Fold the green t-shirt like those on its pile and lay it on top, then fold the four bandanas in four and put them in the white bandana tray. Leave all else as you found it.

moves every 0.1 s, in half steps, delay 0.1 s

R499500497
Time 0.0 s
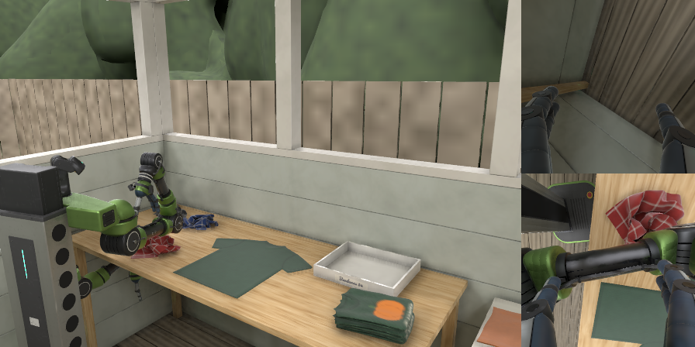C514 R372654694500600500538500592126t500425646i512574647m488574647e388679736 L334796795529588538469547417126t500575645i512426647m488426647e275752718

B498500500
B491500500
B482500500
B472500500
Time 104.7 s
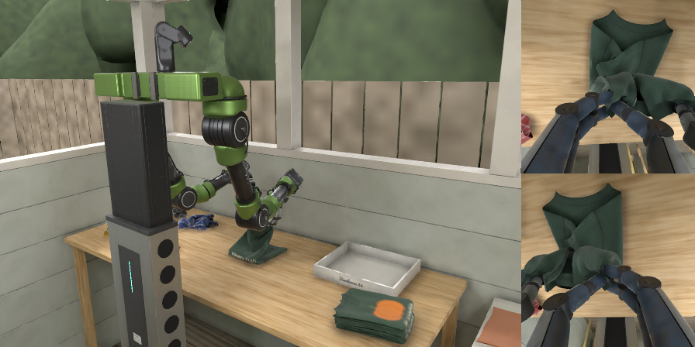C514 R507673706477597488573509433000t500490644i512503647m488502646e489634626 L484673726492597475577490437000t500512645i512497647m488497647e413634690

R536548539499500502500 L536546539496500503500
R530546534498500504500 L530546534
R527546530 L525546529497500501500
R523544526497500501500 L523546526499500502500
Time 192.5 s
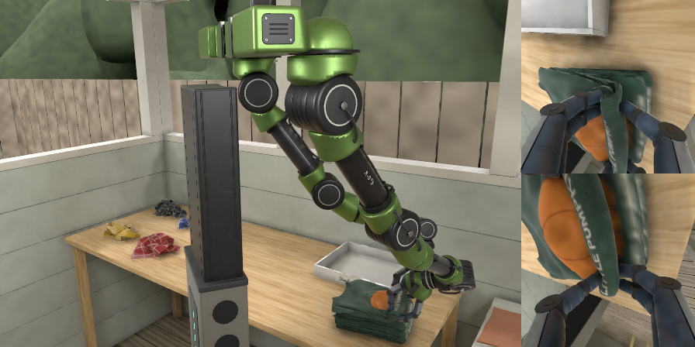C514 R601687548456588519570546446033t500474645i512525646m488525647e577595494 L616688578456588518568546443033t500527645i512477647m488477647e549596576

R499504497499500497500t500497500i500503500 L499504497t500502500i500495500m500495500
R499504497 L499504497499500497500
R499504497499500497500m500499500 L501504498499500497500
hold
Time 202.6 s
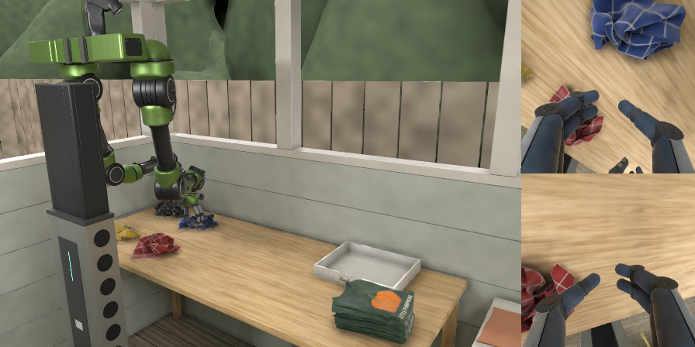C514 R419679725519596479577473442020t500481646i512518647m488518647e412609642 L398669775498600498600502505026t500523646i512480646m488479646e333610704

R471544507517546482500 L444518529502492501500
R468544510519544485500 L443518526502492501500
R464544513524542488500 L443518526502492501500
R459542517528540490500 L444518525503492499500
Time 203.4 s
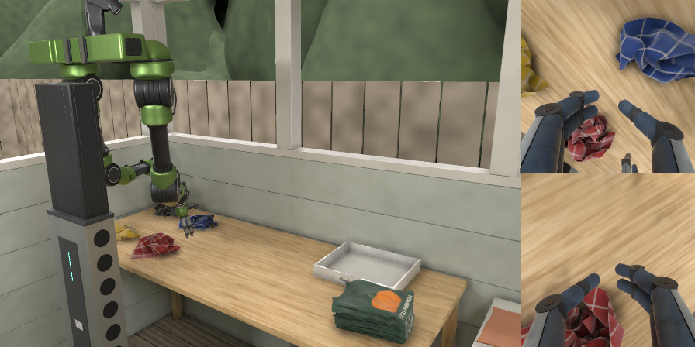C514 R409692730524596489538480410021t500480646i512518647m488519647e408610638 L381674784499600499599501514026t500523646i512480646m488479646e329610704

R458522512516526517500 L451514515500494500500
R471514507509520516500 L455514512500492500500
L459512512503494499500
L471508507
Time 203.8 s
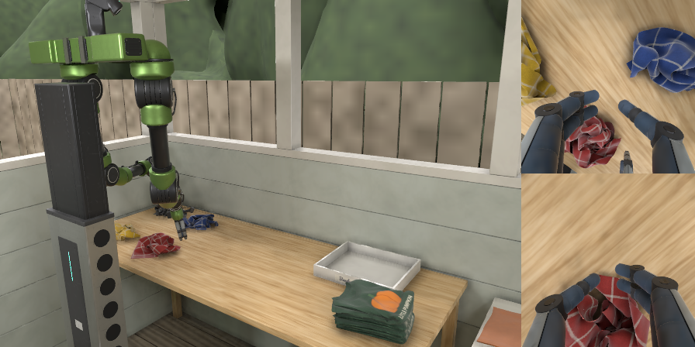C514 R401696733515599497525493403021t500480646i512518647m488519647e407610637 L372677787499600499598501517026t500523646i512480646m488479646e327610703

hold
hold
hold
hold
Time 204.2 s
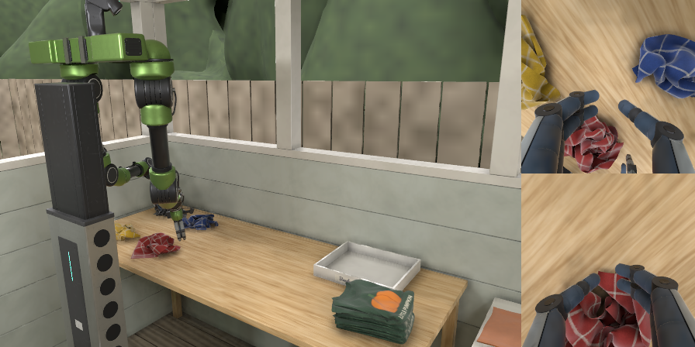C514 R401696733514599497524494403021t500480646i512518647m488519647e407610637 L370677788500600500598500518026t500523646i512480646m488479646e326610703

hold
hold
R499506497501502503500
hold
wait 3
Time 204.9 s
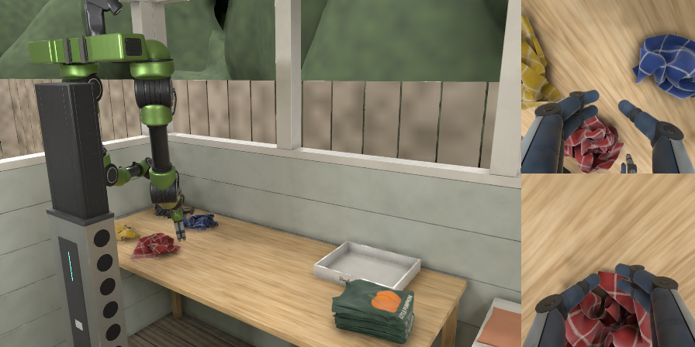C514 R401697733513599497523494403021t500480646i512518647m488519647e407610637 L370677788500600500598500518026t500523646i512480646m488479646e326610703

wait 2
R493504496501498503500
R488506493501494507500
R481514490502490513500
R477522488502486517500
R477530488504486518500
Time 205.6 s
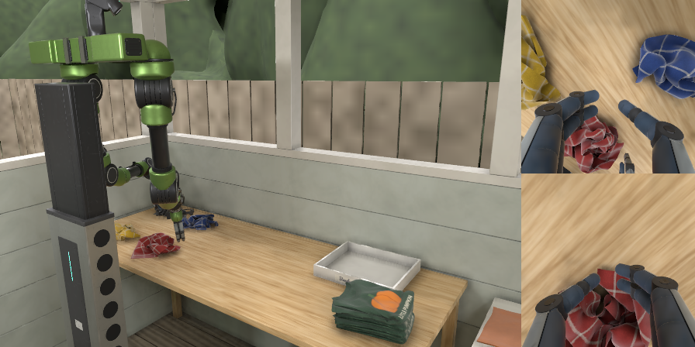C514 R399698732510599498525495403021t500480646i512518647m488519647e408611636 L370677788500600500598500518026t500523646i512480646m488479646e326610703

R479536489502488517500
R480542491502492513500
R483544493
R489534494
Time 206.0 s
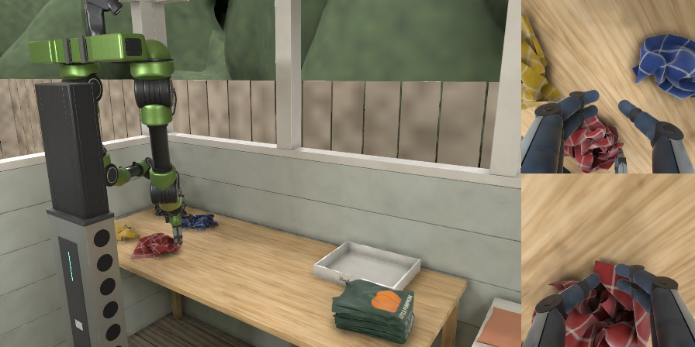C514 R396703731501600500532499405021t500480646i512518647m488519647e408611636 L370677788500600500598500518026t500523646i512480646m488479646e326610703

R495520497
hold
hold
hold
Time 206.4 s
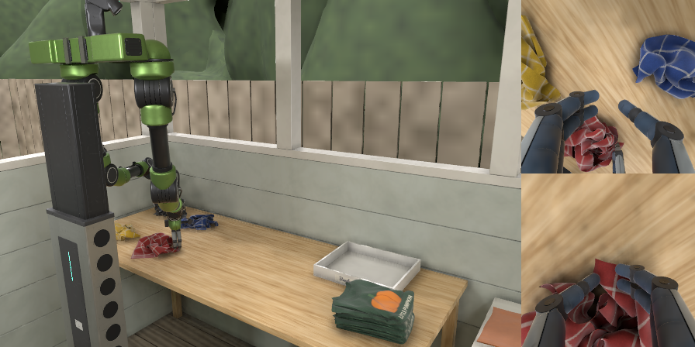C514 R394707730500600500533500406021t500480646i512518647m488519647e408610638 L370677788500600500598500518026t500523646i512480646m488479646e326610703

hold
R498502499
R498504499
R499508497
R499508497
R499510497
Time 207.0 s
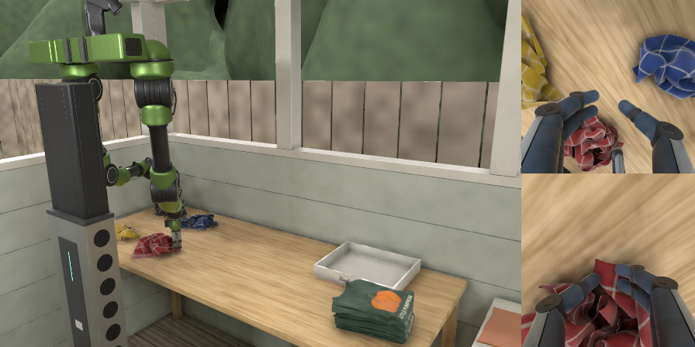C514 R394707730500600500533500406021t500480646i512518647m488519647e408610638 L370677788500600500598500518026t500523646i512480646m488479646e326610703

R501510498
hold
R501506498
Ri500501500
hold
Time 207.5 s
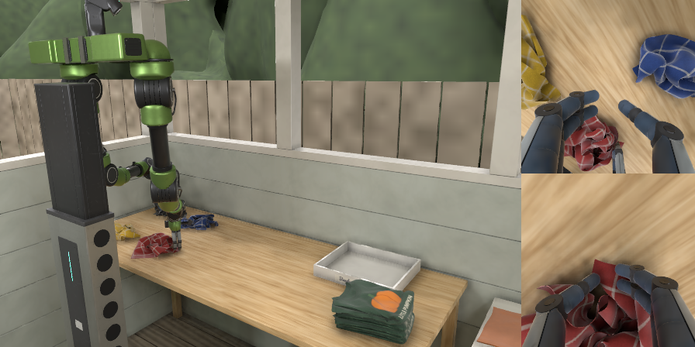C514 R394708730500600500533500406021t500480646i512518646m488518646e408610639 L370677788500600500598500518026t500523646i512480646m488479646e326610703

Rm500500501
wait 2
Rt500505500i500496500m500496501
hold
Rt500505500i500495500
R499506497t500505500i500495500m500496500
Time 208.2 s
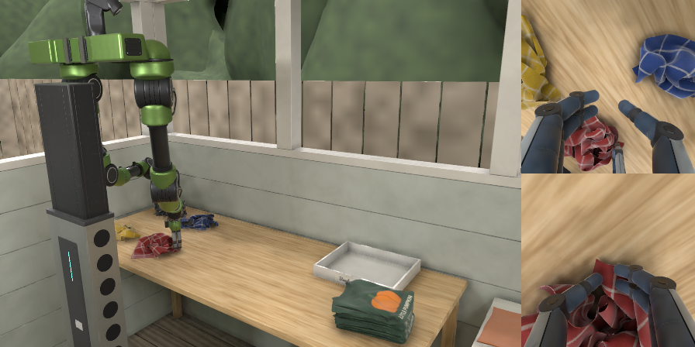C514 R394708730500600500533500406014t500484646i512515646m488515646e408610639 L370677788500600500598500518026t500523646i512480646m488479646e326610703

Rt500505500i500495500m500496500
R499504497t500505500i500495500m500496500
Rt500506500i500495500m500496501
R499506497t500506500i500495500
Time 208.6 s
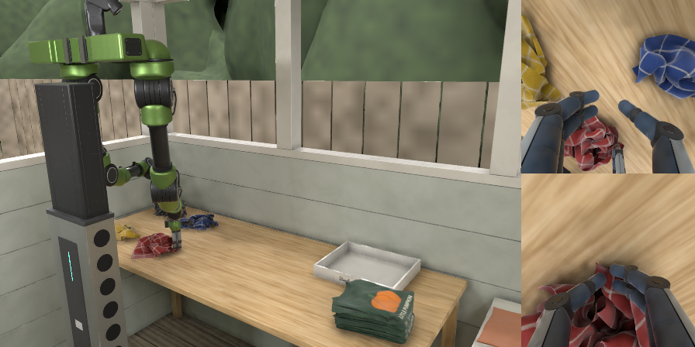C514 R394708730500600500533500406004t500489646i512510647m488512646e408610639 L370677788500600500598500518026t500523646i512480646m488479646e326610703

Rt500506500i500495500m500496501
Rt500506499i500495500m500495500
Rt500503499i500494500m500499500
Ri500493499
R500506496t500509496i500494497m500495498
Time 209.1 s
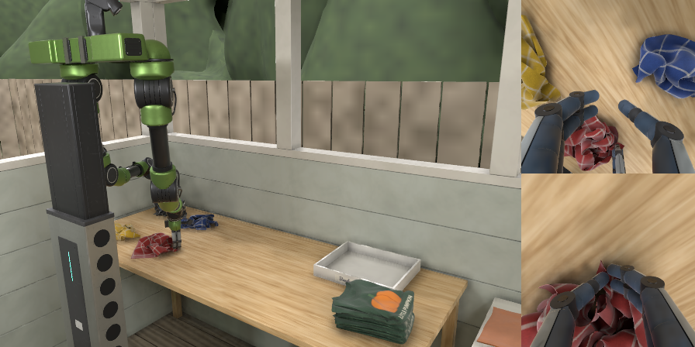C514 R394707730500600500533500406000t500492647i512506648m488510647e408610639 L370677788500600500598500518026t500523646i512480646m488479646e326610703

Rt500518491i500488494m500488495
Rt500525485i500482490m500482491
Rt500526484i500481489m500481491
Rt500526485
R500506496i500481490
hold
hold
R500508496
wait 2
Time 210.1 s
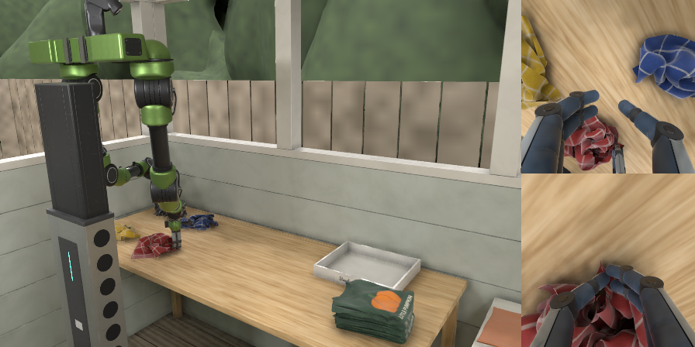C514 R394708730500600500533500406000t500493646i512506647m488509646e408610639 L370677788500600500598500518026t500523646i512480646m488479646e326610703

R500506496
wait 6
R506484497
R514466494
R525446495500498500500
R532440495
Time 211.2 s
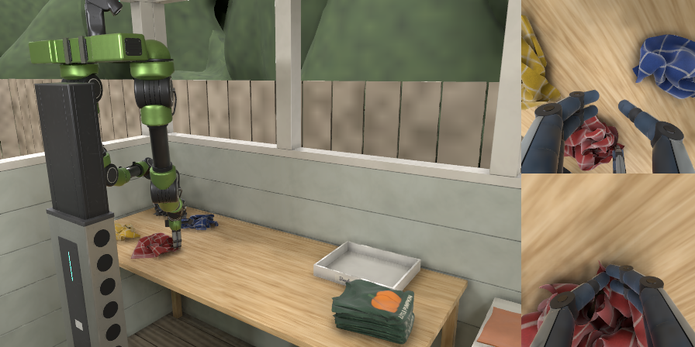C514 R395706730500600500533500406000t500493646i512506647m488509646e408610637 L370677788500600500598500518026t500523646i512480646m488479646e326611703

R540448492501500498500
R549458490501504498500
R561470487498510499500
R572478484500514500500
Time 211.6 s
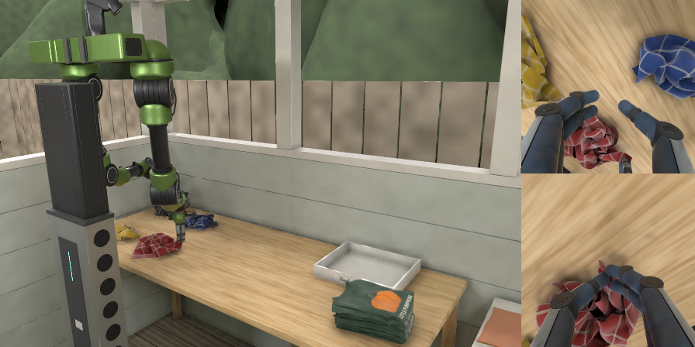C514 R401697729500600500533500406000t500493646i512506647m488509646e409611632 L370677788500600500598500518026t500523646i512480646m488479646e326610703

R583484480500516500500
R590488475500516500500
R594490473498516499500
R595492474499516497500
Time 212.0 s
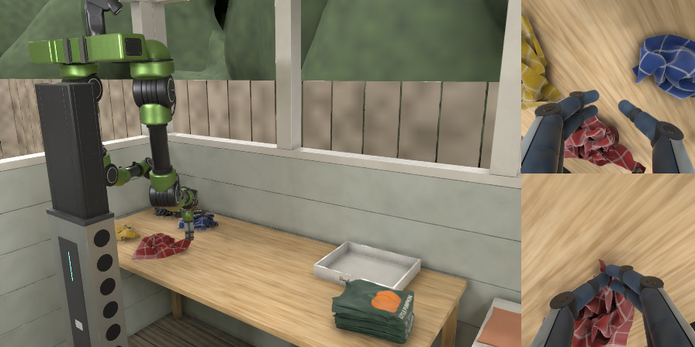C514 R414694726500600500525500403000t500493646i512506647m488509646e410612627 L370677788500600500598500518026t500523646i512480646m488479646e326610703

R594496473499514497500
R591498474501512498500
R587498473500512500500
R578498476500510500500
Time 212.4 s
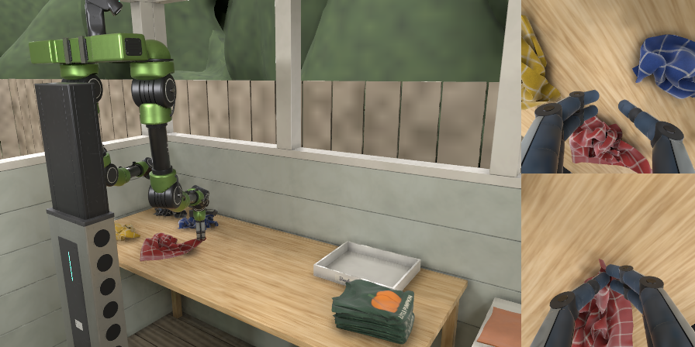C514 R427693723500600500518500402000t500494646i512506647m488509646e411612626 L370677788500600500598500518026t500523646i512480646m488479646e326610703

R555500482
hold
R512502495
hold
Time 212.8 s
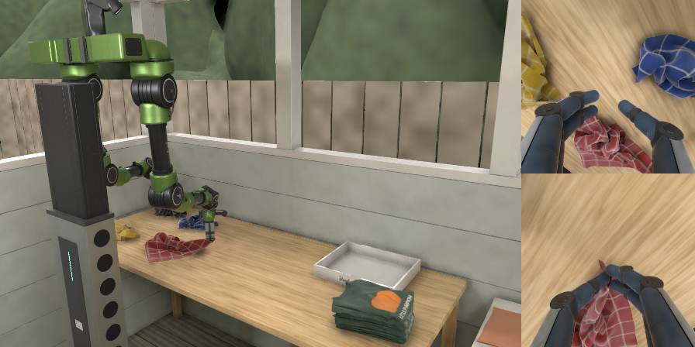C514 R437693720500600500514500401000t500494646i512506647m488509646e411612626 L370677788500600500598500518026t500523646i512480646m488479646e326610703

hold
R501500498
R500500496
R502502488500502500500
R505506473500504500500
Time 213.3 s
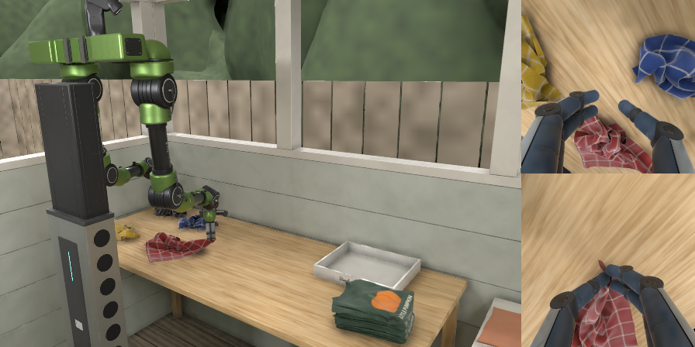C514 R438693720500600500514500401000t500494646i512506647m488509646e411612626 L370677788500600500598500518026t500523646i512480646m488479646e326610703

R507510461500508500500
R511512449500510500500
R511514445501510498500
R512514443501510498500
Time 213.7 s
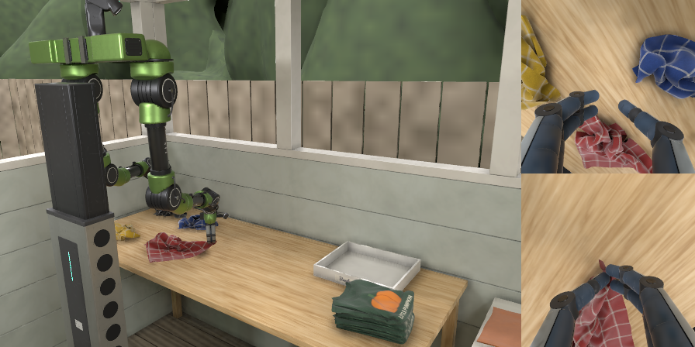C514 R439694713500600500509500400000t500494646i512506647m488509646e409612620 L370677788500600500598500518026t500523646i512480646m488479646e326610703

R510514447500508500500
R509512453500506500500
R506508467
Rt500517489i500485492
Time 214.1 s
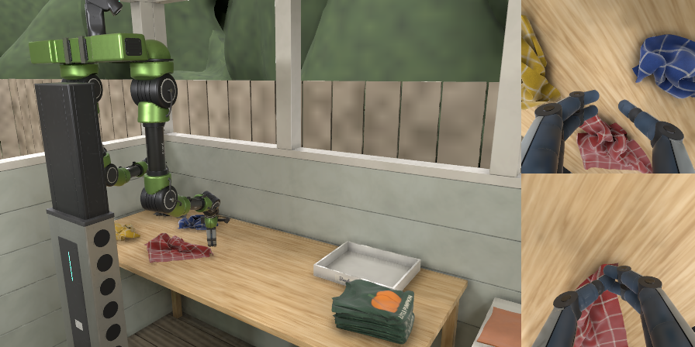C514 R441696706500600500506500400000t500501643i512502646m488504644e407612616 L370677788500600500598500518026t500523646i512480646m488479646e326610703

R502502492500502500500t500517489
hold
Rt500514491i500486493m500488495
hold
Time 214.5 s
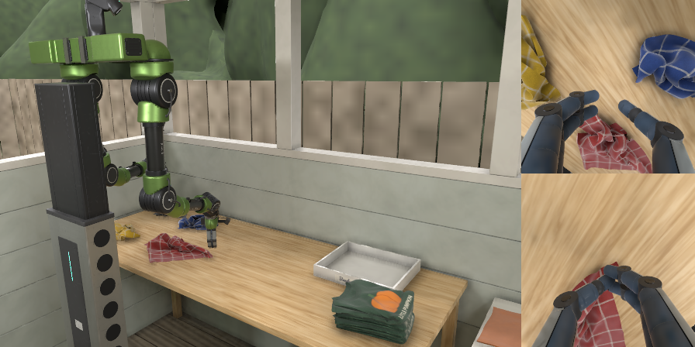C514 R441696705500600500505500400000t500501643i512503646m488504645e406612614 L370677788500600500598500518026t500523646i512480646m488479646e326610703

Ri500487493m500489495
Rt500510494i500490495m500492496
Rt500505497i500495497m500496498
Rt500500499i500499499m500501500
Rt500498500i500501500m500503501
Rt500498500
Rt500490504i500509504m500510504
Rt500473508i500529508m500519506
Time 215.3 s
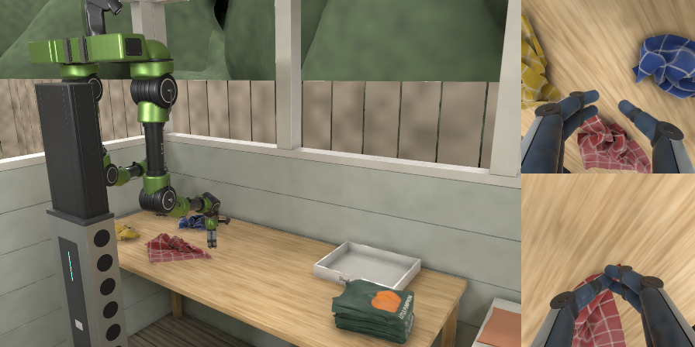C514 R441696705500600500505500400000t500495644i512505647m488508646e406612615 L370677788500600500598500518026t500523646i512480646m488479646e326610703

Rt500452507i500552506m500547506
Rt500445501i500560498m500552501
Rt500458496i500542494
Rt500472493i500523493m500525494
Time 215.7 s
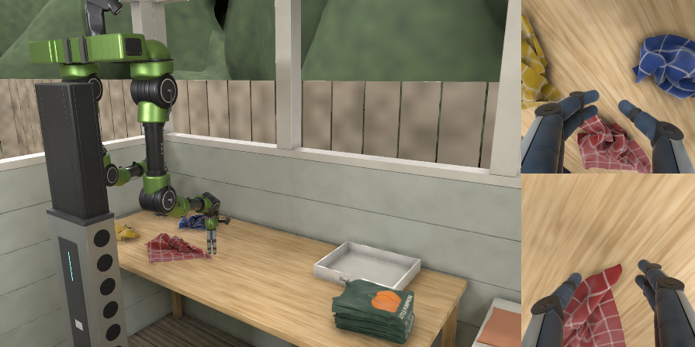C514 R441696705500600500505500400106t500439650i512565651m488559652e406612615 L370677788500600500598500518026t500523646i512480646m488479646e326610703

Rt500485495i500510496m500515495
Rt500492497
Rt500501499i500499499m500502498
Rt500512500i500489499m500490499
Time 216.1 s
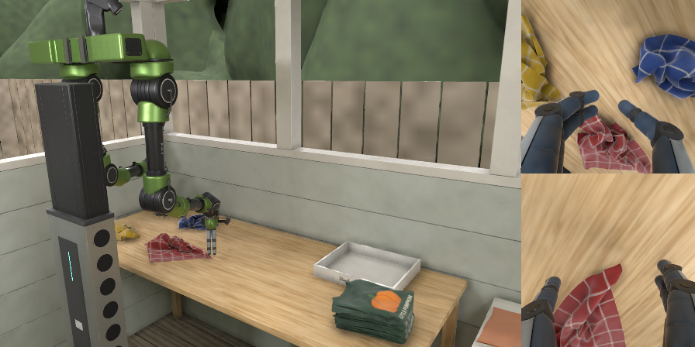C514 R441696705500600500505500400126t500425646i512573647m488573647e406612615 L370677788500600500598500518026t500523646i512480646m488479646e326610703

R498502499i500489499
Rt500511499i500490499m500490499
Rt500510500i500489500m500489500
Rt500511500i500488500m500488500
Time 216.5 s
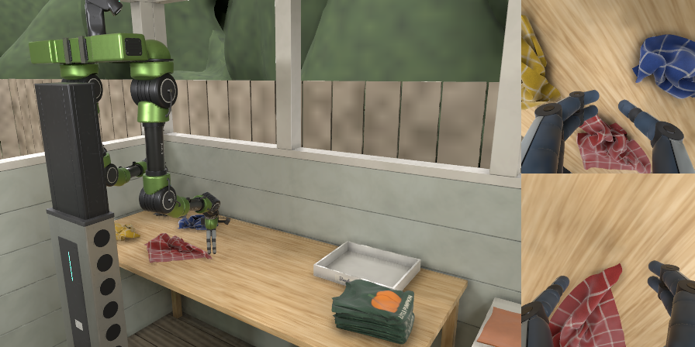C514 R441696705500600500505500400104t500439646i512561647m488560647e406612615 L370677788500600500598500518026t500523646i512480646m488479646e326610703

Rt500512500i500488500m500488500
Rt500511500i500488500m500488500
Rt500511500i500488500m500488500
Rt500511500i500488500m500488500
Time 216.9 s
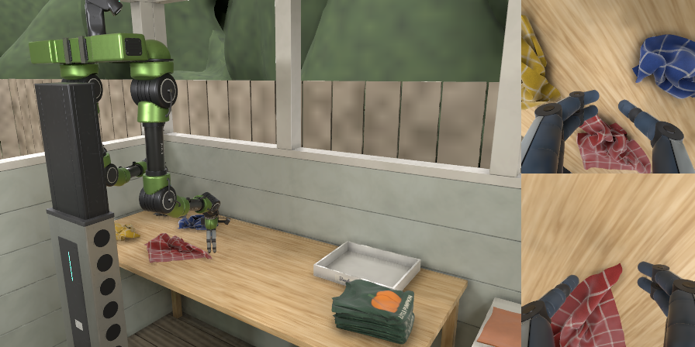C514 R441696705500600500505500400076t500453646i512546647m488546647e406612615 L370677788500600500598500518026t500523646i512480646m488479646e326610703

Rt500512500i500488500m500488500
Rt500512500i500488500m500488500
Rt500512500i500488500m500488500
Rt500513500i500488500m500488500
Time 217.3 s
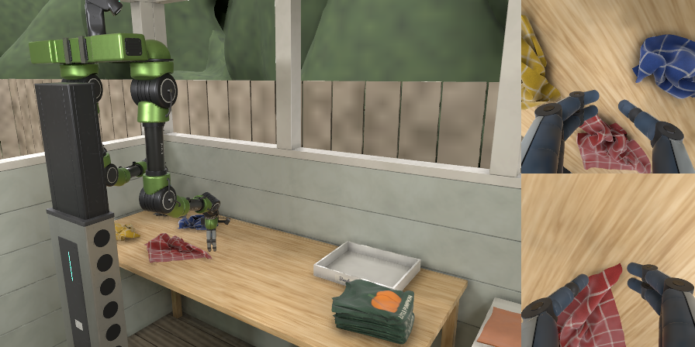C514 R441696705500600500505500400048t500466646i512532647m488532647e406612615 L370677788500600500598500518026t500523646i512480646m488479646e326610703

Rt500506499i500496499m500496499
Rt500503500i500498500m500498500
Rt500505498i500497499m500497499
Rt500513496i500490498m500490498
Rt500501500i500499500m500499500
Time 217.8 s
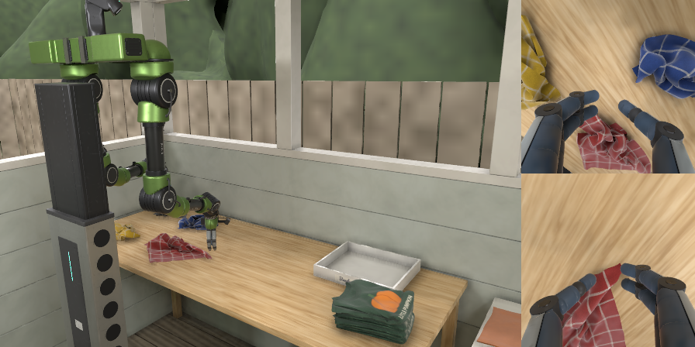C514 R441696705500600500505500400029t500477645i512523646m488523646e406612615 L370677788500600500598500518026t500523646i512480646m488479646e326610703

Rt500506499i500495499m500495499
Rt500495502i500502501m500502501
hold
R497502496
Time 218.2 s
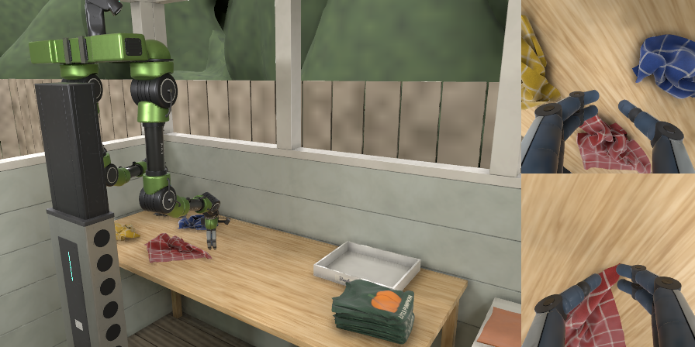C514 R441696705500600500505500400023t500480645i512520646m488520646e406612615 L370677788500600500598500518026t500523646i512480646m488479646e326610703

hold
hold
R496502498
hold
R496502498
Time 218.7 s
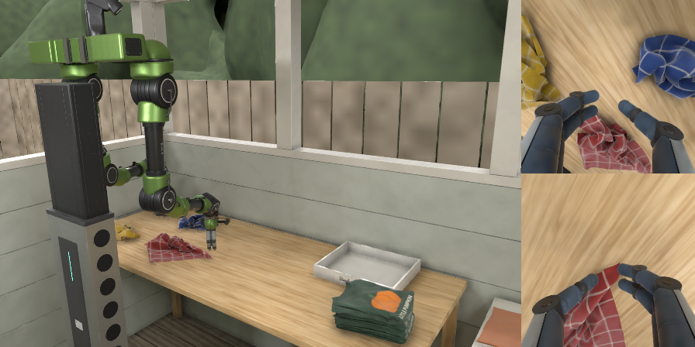C514 R441697705500600500505500400025t500478645i512521646m488521646e406612614 L370677788500600500598500518026t500523646i512480646m488479646e326610703

R496502498
R496504498
R496504498
hold
R496502498
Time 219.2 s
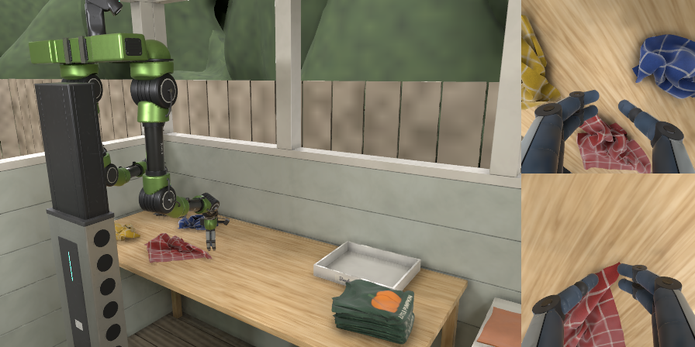C514 R440697705500600500505500400025t500478645i512521646m488521646e406612614 L370677788500600500598500518026t500523646i512480646m488479646e326610703

R496502495
R496504495
hold
R495504497
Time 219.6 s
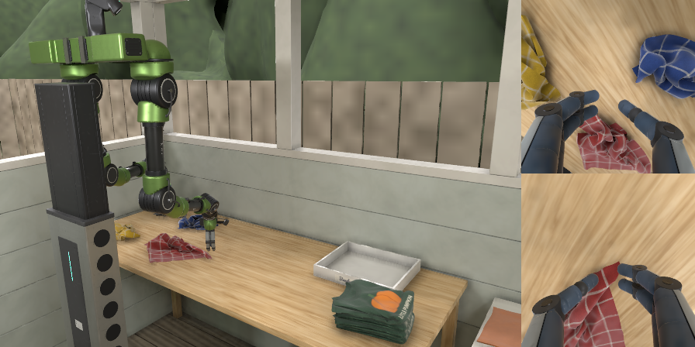C514 R440697704500600500505500400025t500478645i512521646m488521646e406612614 L370677788500600500598500518026t500523646i512480646m488479646e326610703

hold
R495504497
hold
R496504498
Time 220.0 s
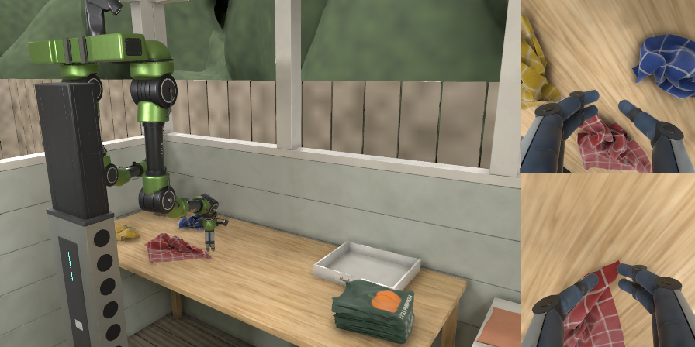C514 R439698704500600500505500400025t500478645i512521646m488521646e406612614 L370677788500600500598500518026t500523646i512480646m488479646e326610703

R496502498
R495502497
R495502497
hold
R496504498
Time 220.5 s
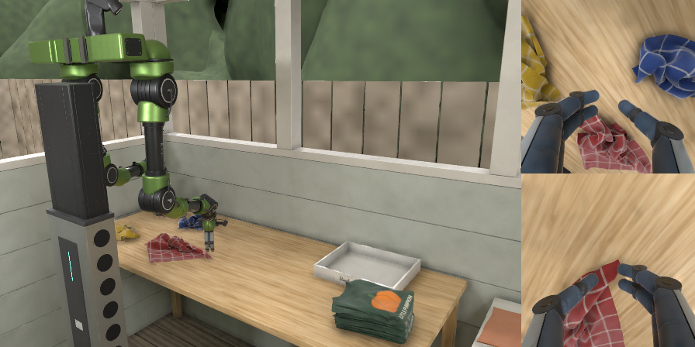C514 R438698704500600500505500400025t500478645i512521646m488521646e406611613 L370677788500600500598500518026t500523646i512480646m488479646e326610703

hold
R497504496
hold
R497502496
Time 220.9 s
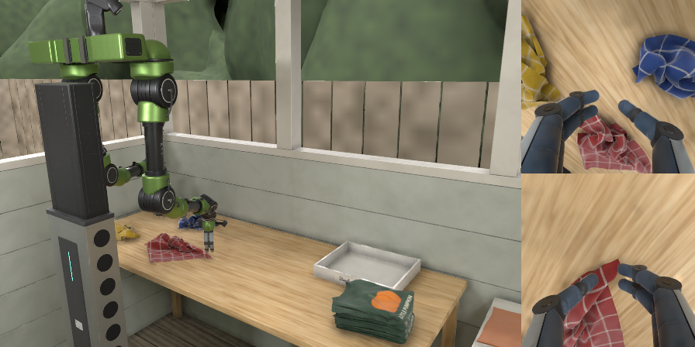C514 R438698704500600500505500400025t500478645i512521646m488521646e406611613 L370677788500600500598500518026t500523646i512480646m488479646e326610703

R496502498
R496502498
R496504498
hold
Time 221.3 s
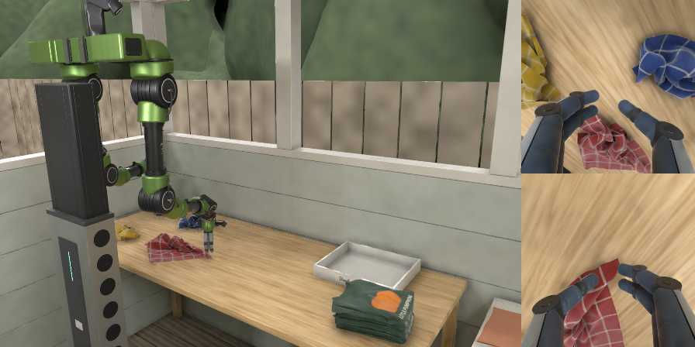C514 R438699703500600500505500400025t500478645i512521646m488521646e406611613 L370677788500600500598500518026t500523646i512480646m488479646e326610703

R496502498
R496502498
hold
hold
R498510499500504500500
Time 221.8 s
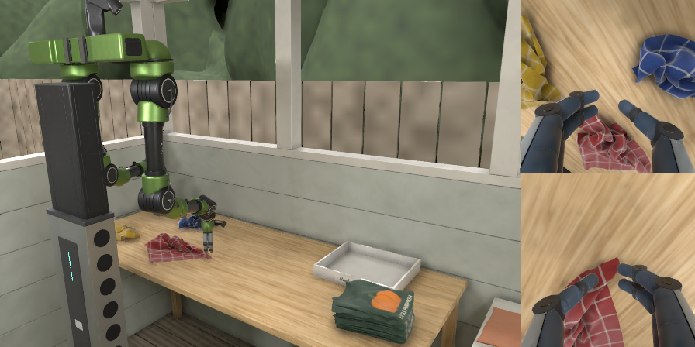C514 R437699703500600500505500400025t500478645i512521646m488521646e406611613 L370677788500600500598500518026t500523646i512480646m488479646e326610703

R496520498501506498500
R496530500501510498500
R496536500500512500500
R497536501500512500500
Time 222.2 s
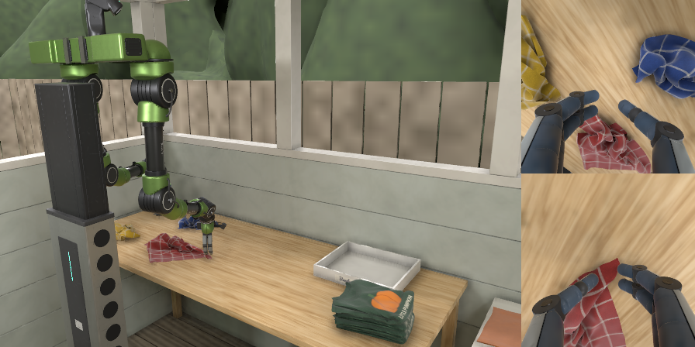C514 R437702703500600500501500400025t500478645i512521646m488521646e406611613 L370677788500600500598500518026t500523646i512480646m488479646e326610703

R497534501500510500500
R498524499
R498514499
hold
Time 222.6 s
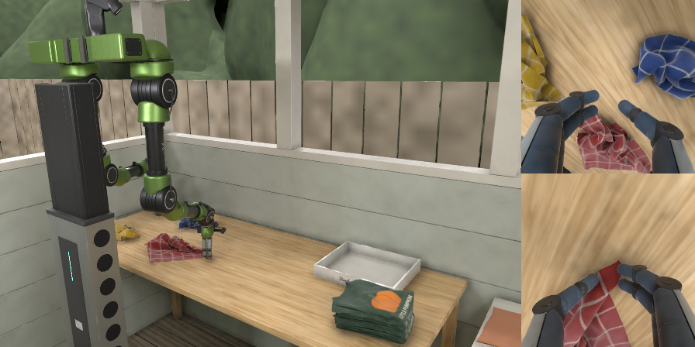C514 R437706704500600500496500400025t500478645i512521646m488521646e407612615 L370677788500600500598500518026t500523646i512480646m488479646e326610703

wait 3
R500502500
R500504500
R500506500
R498508499
